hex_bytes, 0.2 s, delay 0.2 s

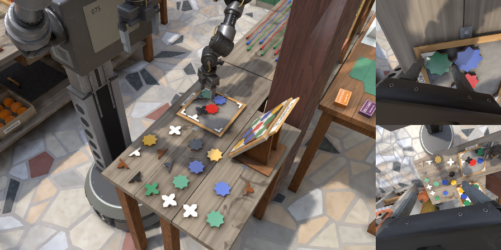R -138 547 830, 0 100 0, 63 0 78, 110. L 93 1046 1137, 0 100 0, 54 0 -84, 70. Base. Camera 1879, 0 75 66, 100 0 0

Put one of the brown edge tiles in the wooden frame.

8008008008008008000008007FF79C800800800522800800800
